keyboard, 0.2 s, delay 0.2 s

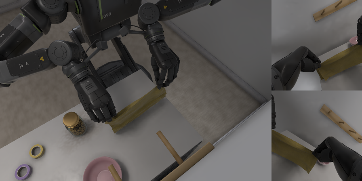R -91 523 237, 26 93 -26, 53 -36 -77, 0, tips 13 48 122, 22 47 125, 1 51 126, -13 47 122, -28 49 109. L 67 523 344, -2 90 -43, -53 36 77, 0, tips 15 -40 125, 22 -52 126, 4 -49 125, -13 -47 121, -28 -49 109. Camera 660, -3 85 52, 100 3 0

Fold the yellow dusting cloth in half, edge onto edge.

-
